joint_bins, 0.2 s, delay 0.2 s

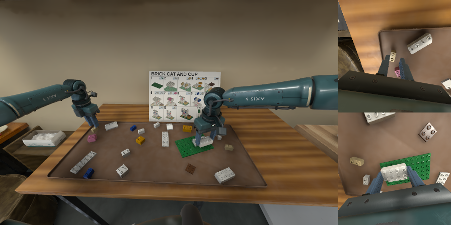R joints 111 22 -119 92 -71 70 34, 479 -90 60, 0 -1 -100, -47 88 -1, 62. L joints 92 63 -95 70 -88 87 -3, 506 483 51, -1 0 -100, -15 -99 0, 27. Torso joints 414. Base. Camera 116 14 445, 81 13 -57, 16 -99 0

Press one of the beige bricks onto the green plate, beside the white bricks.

124 129 126 130 125 123 130 122 123 128 127 126 128 122 126 63 128 128 128 128
